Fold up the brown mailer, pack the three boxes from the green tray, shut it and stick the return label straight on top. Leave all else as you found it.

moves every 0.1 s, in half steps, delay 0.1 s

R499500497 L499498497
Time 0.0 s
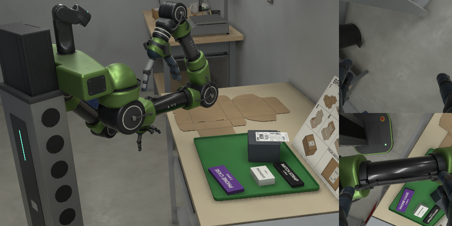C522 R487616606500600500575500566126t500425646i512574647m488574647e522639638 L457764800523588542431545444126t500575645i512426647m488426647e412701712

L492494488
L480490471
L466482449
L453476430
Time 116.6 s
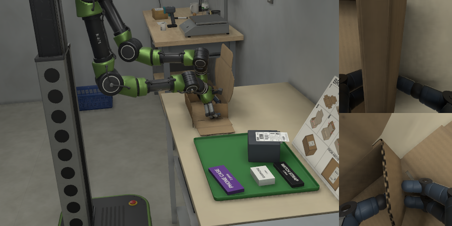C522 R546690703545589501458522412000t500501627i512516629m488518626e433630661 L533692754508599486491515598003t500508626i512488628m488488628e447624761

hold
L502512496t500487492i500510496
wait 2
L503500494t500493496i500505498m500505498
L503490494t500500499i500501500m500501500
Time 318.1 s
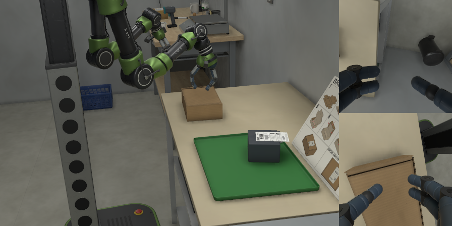C522 R530654699474596494404474507039t500471645i512527647m488528647e462622651 L491642811539592509478500597043t500530629i512470630m488470630e413625738

R601494373499516524500
R603494374501516523500
R603494374503516523500
R601494373505516522500
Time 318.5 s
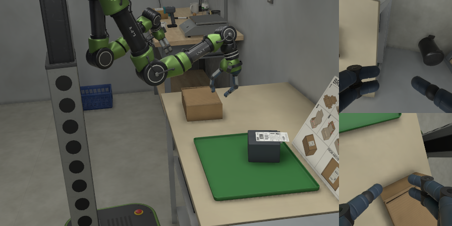C522 R548653677458591497410459517039t500471645i512527647m488528647e476619650 L491642811539592509478500597043t500530629i512470630m488470630e412625738

R601494371508516520500
R601494373510516519500
R598494375512516517500
R593494382515516516500
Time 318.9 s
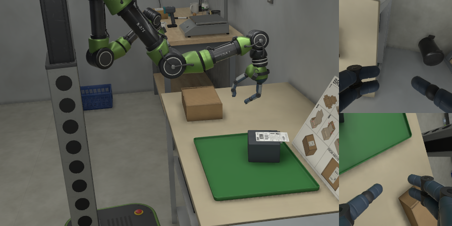C522 R566652654446584507419446523039t500471645i512527647m488528647e495610644 L491642811539592509478500597043t500530629i512470630m488470630e412625738

R579494399514514511500
R559494421510510509500
R533496452505506503500
hold
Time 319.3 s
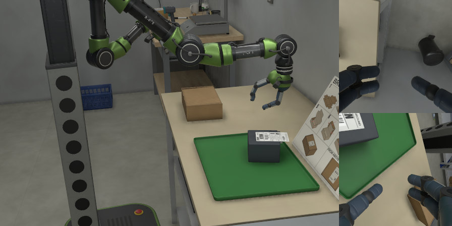C522 R580652637440578518426437524039t500471645i512527647m488528647e513596635 L491642811539592509478500597043t500530629i512470630m488470630e412625738

hold
hold
hold
hold
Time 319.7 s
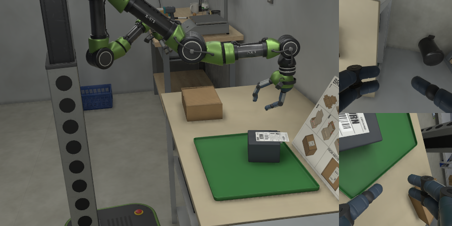C522 R581651636440578519426437524039t500471645i512527647m488528647e515594633 L491642811539592509478500597043t500530629i512470630m488470630e412625738

hold
hold
R498498502
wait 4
B499494502
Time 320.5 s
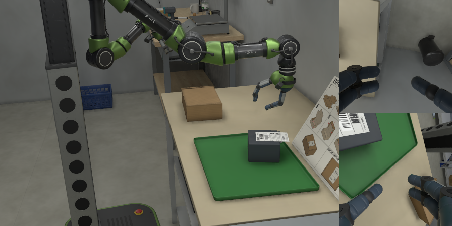C522 R581652636440578519426438525039t500471645i512527647m488528647e515594633 L491642811539592509478500597043t500530629i512470630m488470630e412625738

B497483507
B496470512
B494459516
B493450519
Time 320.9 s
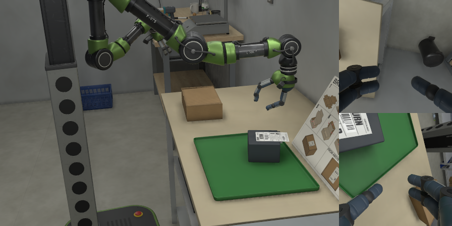C522 R582651634440578517425438523039t500471645i512527647m488528647e516594629 L489643807539592509476501597043t500530629i512470630m488470630e412625731

B492443521
B491439523
B491438524
B492439524
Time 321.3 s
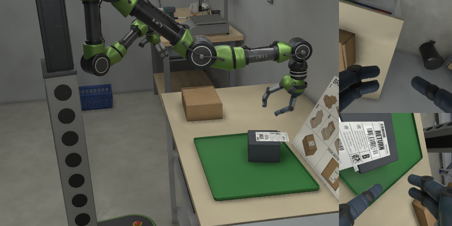C522 R588652619439578514424438518039t500471645i512527647m488528647e522594611 L484642786538592512470500595043t500530629i512470630m488470630e411625707

B492443522
B493449520
B494457517
B495467513
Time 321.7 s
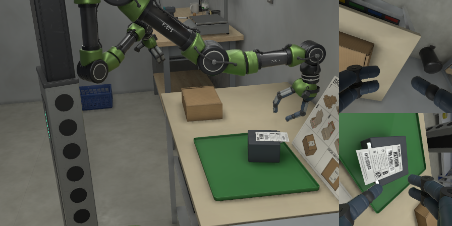C522 R595652606438578510423437513039t500471645i512527647m488528647e529594594 L480642766537592515464500593043t500530629i512470630m488470630e413625682

B497480508
R495496507498500499500 B499492503
hold
hold
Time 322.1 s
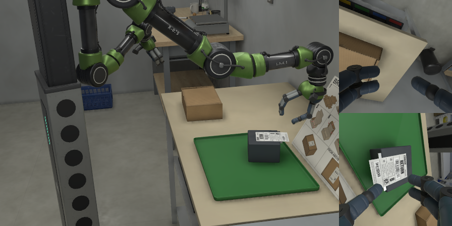C522 R598652601438578508423437511039t500471645i512527647m488528647e532594588 L479641757537592516461499592043t500530629i512470630m488470630e414625673

hold
hold
hold
hold
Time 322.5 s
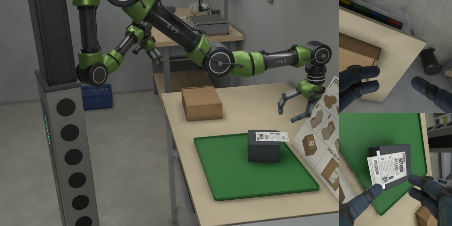C522 R597651603438578507423438512039t500471645i512527647m488528647e532594588 L478642759537592516461500592043t500530629i512470630m488470630e413625673

hold
hold
hold
hold
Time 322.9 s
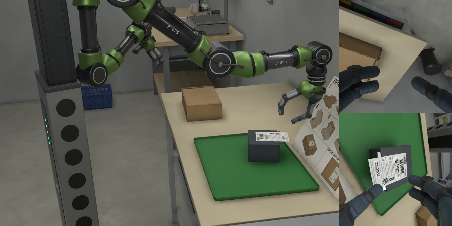C522 R597652602438578508423438512039t500471645i512527647m488528647e532594588 L479642758537592516461500592043t500530629i512470630m488470630e413625673

hold
R497516497
R495536496501500498500
R493550495
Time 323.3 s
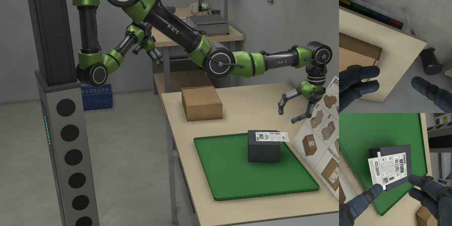C522 R597652602438578508423438512039t500471645i512527647m488528647e532594588 L478642758537592516461500592043t500530629i512470630m488470630e413625673

R493552495502502496500
R495552496
R496550498
R496542500
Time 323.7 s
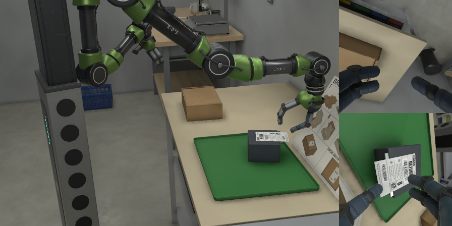C522 R597662601439579509422438512039t500471645i512527647m488528647e532595587 L479642758537592516461500592043t500530629i512470630m488470630e413625673

R493532501
R489524500
R487520501
R481516503
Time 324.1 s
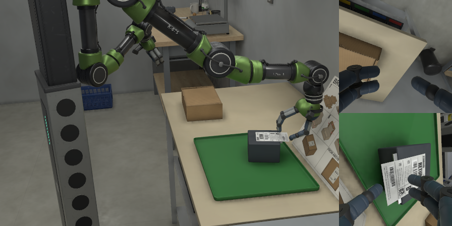C522 R596669601439579509422439512039t500471645i512527647m488528647e532594587 L479642758537592516461500592043t500530629i512470630m488470630e413625673

R479512504
R482506501
hold
hold
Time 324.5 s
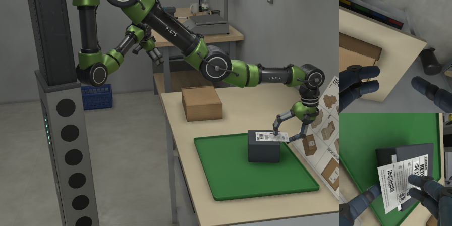C522 R593671602439579509422439512039t500471645i512527647m488528647e529597587 L478642758537592516461500592043t500530629i512470630m488470630e413625673

hold
Rt500504500i500496500m500496500
R498496499t500505500i500495500m500495500
R498494499502500501500t500505500i500495500m500495500
R500492500t500505500i500495500m500495500
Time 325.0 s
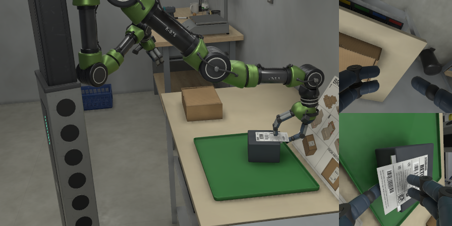C522 R593671602439579509422439512034t500474645i512525647m488525647e529597587 L479642758537592516461500592043t500530629i512470630m488470630e413625673

R500492500t500505500i500495500m500495500
Rt500505500i500495500m500495500
R500494500t500505500i500495500m500495500
R500494500t500505500i500495500m500495500
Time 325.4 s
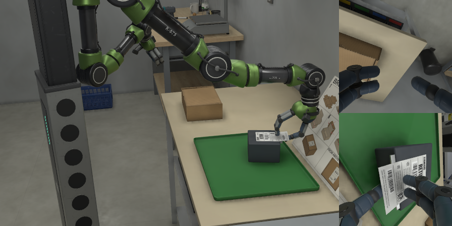C522 R593670602439579509422438511022t500480645i512519647m488519647e529597587 L479642758537592516461500592043t500530629i512470630m488470630e413625673

R500492500t500505500i500495500m500495500
Rt500505500i500495500m500495500
R498492499499498502500t500505500i500495500m500495500
R498494499t500505500i500495500m500495500
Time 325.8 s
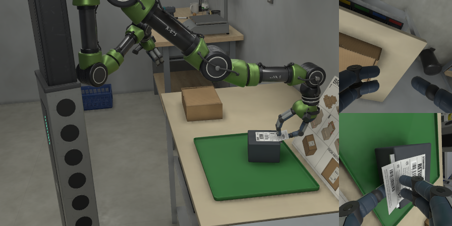C522 R594669602439579509422438511010t500486645i512513647m488513647e530597587 L479642758537592516461500592043t500530629i512470630m488470630e413625673

Rt500505500i500495500m500495500
Rt500505500i500495500m500495500
Rt500503500i500497500m500497500
Rt500505497i500495498m500495498
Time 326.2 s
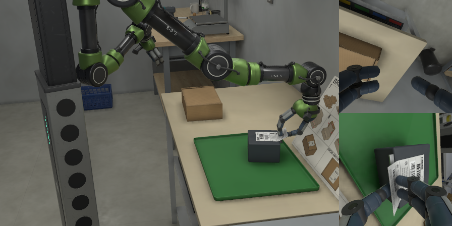C522 R594669602438578509423438511000t500491646i512509647m488509647e531596587 L479642758537592516461500592043t500530629i512470630m488470630e413625673

Rt500511494i500491495m500491495
R498498499t500515492i500488494m500488494
hold
Ri500488494
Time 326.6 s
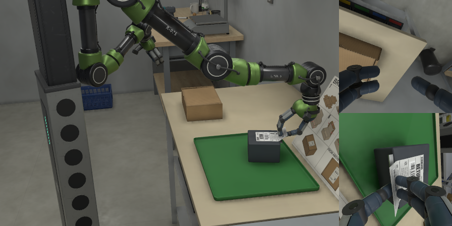C522 R593669602438578509423437511000t500493645i512508646m488508646e530596587 L478642758537592516461500592043t500530629i512470630m488470630e413625673

Rm500488494
hold
hold
R504488500i500488495m500488495
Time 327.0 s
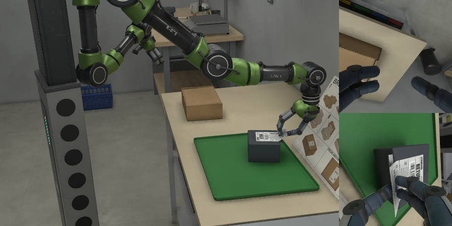C522 R593669602438578509423437511000t500494644i512507646m488507646e531596587 L478642758537592516461500592043t500530629i512470630m488470630e413625673

R507476499
R510460498
R508450497
R503444499
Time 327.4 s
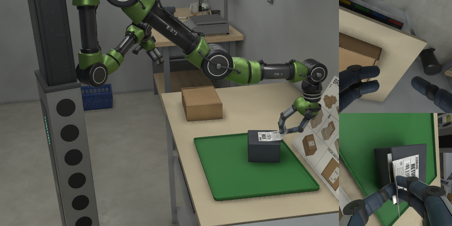C522 R595666602438578509423438511000t500495644i512507646m488507646e531595587 L479642758537592516461500592043t500530629i512470630m488470630e413625673

R498440499
R494440500
R491442501
R488444502
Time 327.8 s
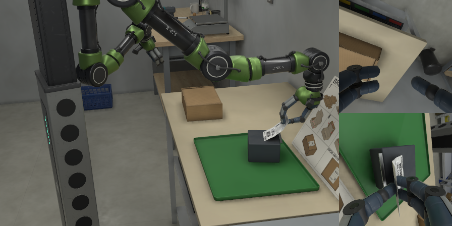C522 R595656602439578509422438511000t500495644i512507646m488507646e530597587 L478642758537592516461500592043t500530629i512470630m488470630e413625673

R487444501
R484444502
R484446502
R487454501t500511495i500488494m500488494
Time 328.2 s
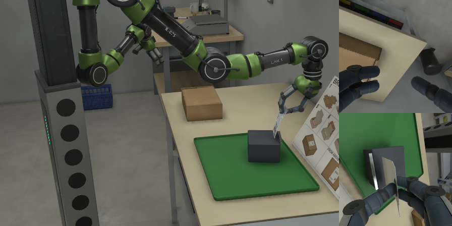C522 R593646602439579509422438511000t500495644i512507646m488507646e528598587 L479642758537592516461500592043t500530629i512470630m488470630e413625673

R489466500
R494480500
R496490500
hold
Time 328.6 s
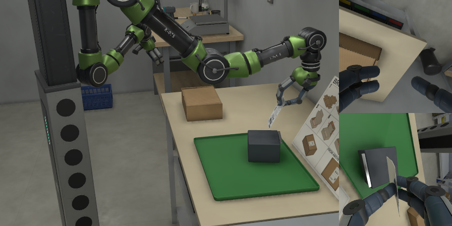C522 R592639602439578509422438511000t500495644i512507646m488507646e528599587 L478642758537592516461500592043t500530629i512470630m488470630e413625673

hold
R493496506502510486500 L514500487489492485500
R487494514506522470500 L533502473477484467500
R477494523511540453500 L555504458461470449500
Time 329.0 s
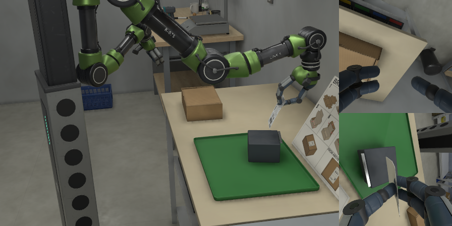C522 R592639602440579510421439512000t500495644i512507646m488507646e527600587 L479642758539591515460502592043t500530629i512470630m488470630e413625673

R472492530516554446500 L567504448450460438500
R467492536523566447500 L577504441438450437500
R466492544529572451500 L580506438432446441500
R464494550537574459500 L584506435428442450500
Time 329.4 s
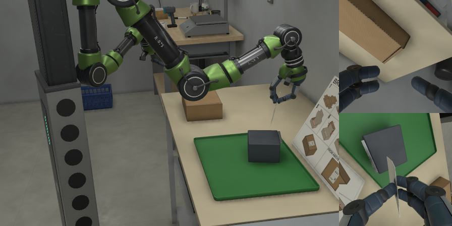C522 R588638608473591530413463533000t500495644i512507646m488507646e509613585 L492643749566575504448542575043t500530629i512470630m488470630e413625672

R464494554542574468500 L586506434425440457500
R463496558549574475500 L588504435421438467500
R461498562553574483500 L588504435419436477500
R460500564557574489500 L589502433416436488500
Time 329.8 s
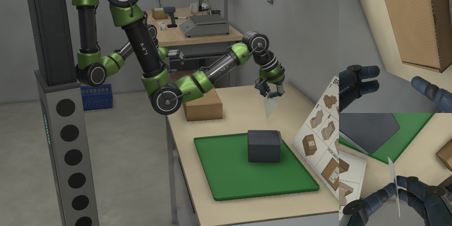C522 R583637618513582555428470563000t500495644i512507646m488507646e486622583 L508643738584554503447581526043t500530629i512470630m488470630e413625673

R459500567558572496500 L589502433416436499500
R459502572562570502500 L591502434415438510500
R457504575562570507500 L591502434416440519500
R458504580562570513500 L591500434417442528500
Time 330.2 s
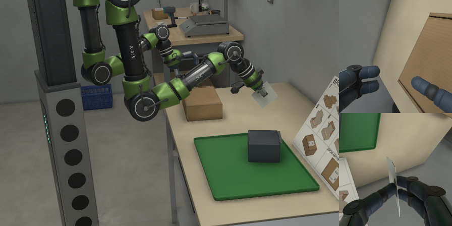C522 R577637631545559567459447574000t500495644i512507646m488507646e468625580 L524644726583555510452579462043t500530629i512470630m488470630e419625680

R455506581560570517500 L593498435417444537500
R454508583557572520500 L593496435420446546500
R454510585554574521500 L594496437423450554500
R455510587551574524500 L594496437429456561500
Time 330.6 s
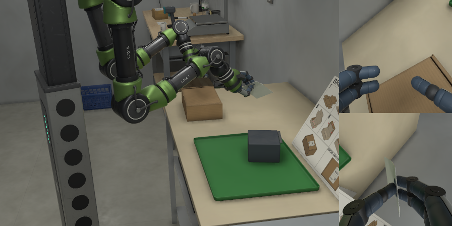C522 R570637645569540560495420560000t500495644i512507646m488507646e461625577 L540645715566575505464538415043t500530629i512470630m488470630e437623689

R457512586547576522500 L593498439431460566500
R459512582540576519500 L589498444436466571500
R462512575534574517500 L583498448442470571500
R467510564527566513500 L571496454453478565500
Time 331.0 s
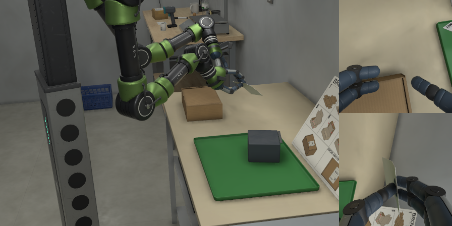C522 R562640660587537533528408528000t500495644i512507646m488507646e466625582 L556645704533593482484487402043t500530629i512470630m488470630e462613698

R473508554521554511500 L558496461465484552500
R481504535512534507500 L538496472477492534500
hold
R493498501502504501500 L503496493
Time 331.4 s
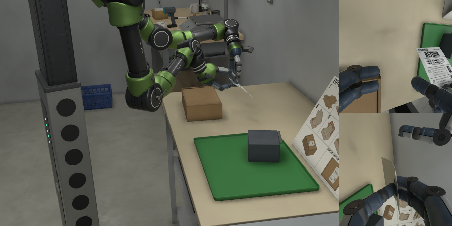C522 R558642670591540507540408503000t500495644i512507646m488507646e472624594 L567646697504592461504461408043t500530629i512470630m488470630e483596704

hold
hold
R501500498
Rt500510495i500488494m500487494
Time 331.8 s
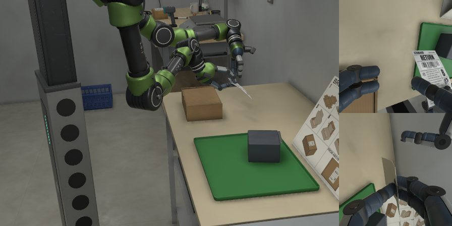C522 R557641671591540505540408502000t500495644i512507646m488507646e472623595 L567645696502591459505459409043t500530629i512470630m488470630e484595704

hold
R498498499 L497500501
hold
hold
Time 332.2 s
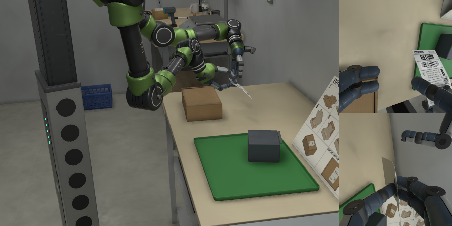C522 R557642671591540505540408502000t500494644i512506646m488506646e472623595 L568645696503591459505459409043t500530629i512470630m488470630e484595704

hold
hold
B499504500
B498514500
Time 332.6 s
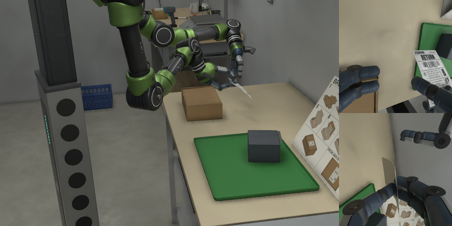C522 R557642671591540506540408502000t500494644i512506646m488506646e472623595 L568646697503591459505459409043t500530629i512470630m488470630e484595704

B496526500
B493538500
B491547500
B490555500
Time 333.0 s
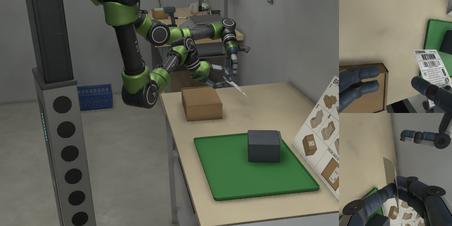C522 R551642680591540506540409502000t500494644i512506646m488506646e466623603 L561646706502592460505460409043t500530629i512470630m488470630e479595713

B490559500
B489561500
B490559500
B491555500
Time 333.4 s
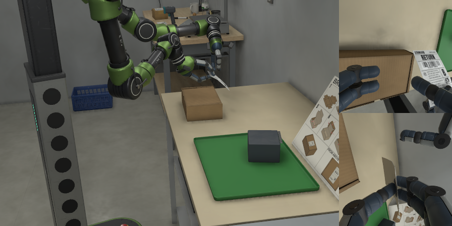C522 R536642703591540506540408502000t500494644i512506646m488506646e453623624 L546646729503591459505459409043t500530629i512470630m488470630e465595734

B492548500
B492540500
B494529500
B497517500
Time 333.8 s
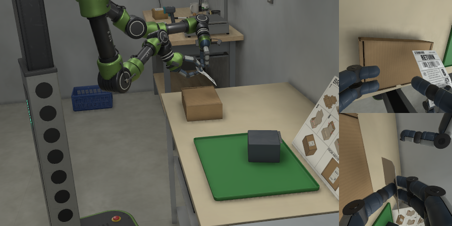C522 R525642720591540505540408502000t500494644i512506646m488506646e441623642 L535646746503591459505459409043t500530629i512470630m488470630e454595752

hold
hold
hold
hold
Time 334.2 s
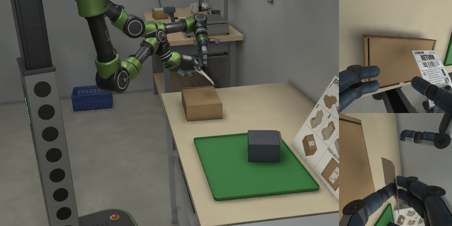C522 R524642721591540505540409502000t500494644i512506646m488506646e439623646 L535646747502591460505459409043t500530629i512470630m488470630e451594755

hold
hold
hold
hold
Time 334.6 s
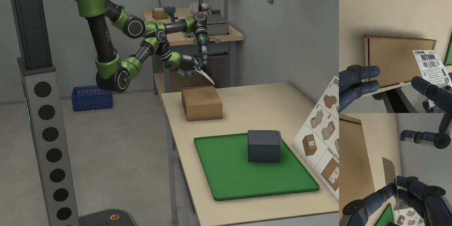C522 R524641722591540506540408502000t500494644i512506646m488506646e439623646 L534645748503591459505459409043t500530629i512470630m488470630e451595755

hold
R498508495 L500504485
R495518496 L499508471
R492532494 L497516455
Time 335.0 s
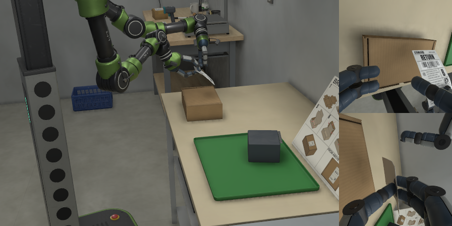C522 R524642722591540505540408502000t500494644i512506646m488506646e439623646 L535646746502591459505459409043t500530629i512470630m488470630e451595755

R492542492 L498520443
R493548491 L499522436
R493548491 L499522435500498500500
R490548492499498502500t500510496m500487493 L497524434
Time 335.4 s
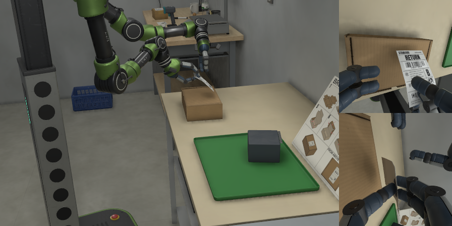C522 R523650721591540505540408502000t500494644i512506646m488506646e437624643 L535650737502591460505459409043t500530629i512470630m488470630e450597751

R488548493 L499524435
R484548496 L499524435
R482548497 L499524435
R479546498 L499522435
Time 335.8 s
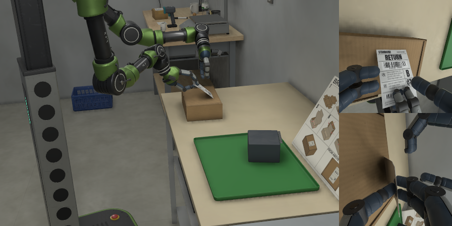C522 R521659720591541506541409503000t500494644i512506646m488506646e436624641 L535654725503591460506459409043t500530629i512470630m488470630e449600745

R477544497 L499522436
R479534498 L498518447
R484526497 L498516462
L499516478
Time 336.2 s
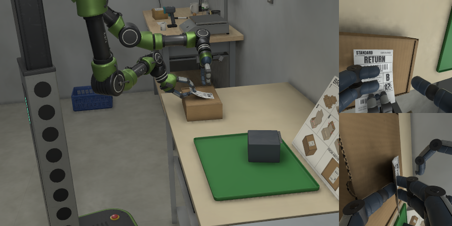C522 R517666719591541506541409503000t500494644i512506646m488506646e435625640 L535658715502591460506460409043t500530629i512470630m488470630e448601741

R496506498 L498522490
L499532497
L497538501
L497536501
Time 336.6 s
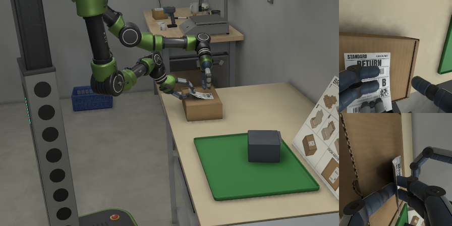C522 R517667719591541506541409503000t500494644i512507646m488506646e434625639 L535663713503591459506459409043t500530629i512470630m488470630e449601740

L497526501
L500514500
hold
L498500499
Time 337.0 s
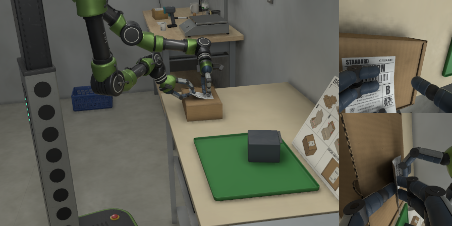C522 R517667719591541506541409503000t500494644i512507646m488506646e434625639 L535668713503591459506459409043t500530629i512470630m488470630e450599740

hold
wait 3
L496498500
hold
hold
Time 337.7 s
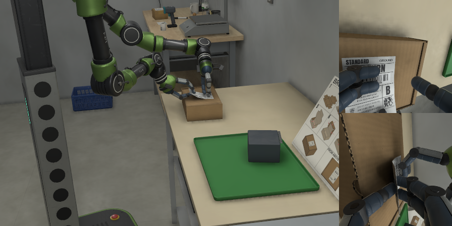C522 R517667719591541506541409503000t500494644i512507646m488506646e434625639 L535668713503591459506459409043t500530629i512470630m488470630e450599740

L498498499
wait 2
L499506502500498500500
L499512502
hold
L497504501
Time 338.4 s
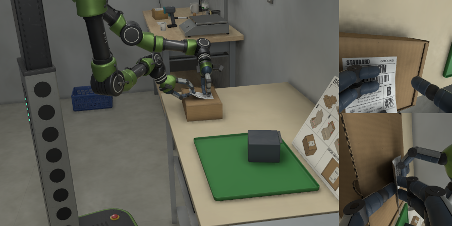C522 R517667719591541506541409503000t500494644i512507646m488506646e434625639 L535669713503591459506459409043t500530629i512470630m488470630e451599740

hold
hold
hold
L498502499
L498508499
